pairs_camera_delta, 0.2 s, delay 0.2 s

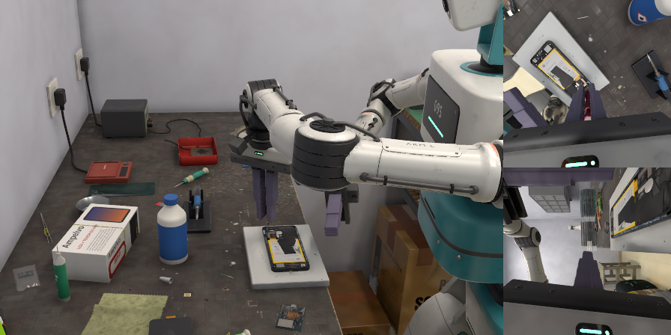R 154 117 1122, -20 44 -87, 15 89 42, 0. L 31 95 1206, 4 87 49, -89 -19 41, 11. Base. Camera 646, 1 -91 -41

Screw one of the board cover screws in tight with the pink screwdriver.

R: position x=+0 y=+0 z=+0 grip=+1 | L: position x=-2 y=+0 z=+3 rotation rx=-0.5 ry=+48.9 rz=+21.4 grip=-11 | base forward=+0 left=+0 turn_left=+0.0
